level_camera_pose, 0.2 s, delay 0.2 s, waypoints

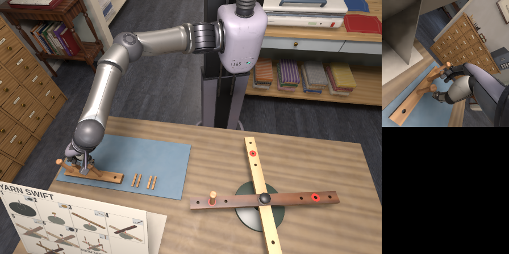R -379 607 285, 0 100 -1, -99 0 16, 33, tips 13 16 105, 20 62 105, 5 62 105, -9 34 55. Base. Camera 756, -4 83 56, 100 5 0
R405652321500600499401500516033t500500500i500500500m500500500r500500500 B500500500

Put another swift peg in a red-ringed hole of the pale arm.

R406660321500600500401500515034t500500499m500501500
